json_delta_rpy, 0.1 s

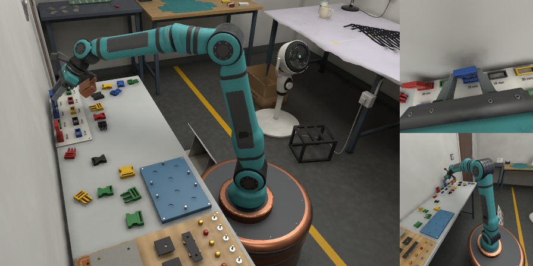R 540 -679 953, 66 -26 -71, -38 -93 -1, 46. Base. Camera 1007 482 1632, -61 -51 -60, -66 75 4

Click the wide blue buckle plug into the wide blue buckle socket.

{"arm": {"grip": 0.33}}
